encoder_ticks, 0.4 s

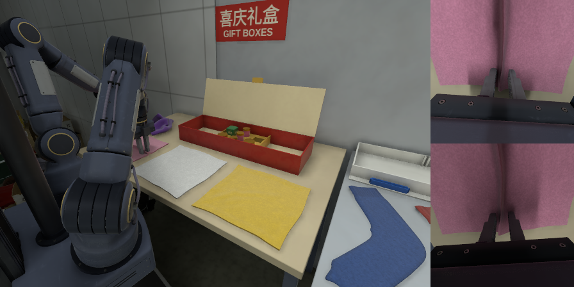R joints -52 55 5 83 -17 60 -34, 338 189 16, 0 0 -100, 98 17 0, 20. L joints 5 3 -26 122 -22 47 -96, 299 384 16, 0 0 -100, -98 -18 0, 20. Torso joints 364. Base. Camera -6 -614 433, 62 65 -44, 72 -70 -3
1452,2673,2100,2988,1853,2736,1666,20,2105,2082,1758,3432,1803,2584,950,20,364,0,0,2048

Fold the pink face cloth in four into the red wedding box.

1453,2674,2100,2991,1852,2732,1666,12,2108,2088,1756,3433,1805,2578,947,11,363,0,0,2048
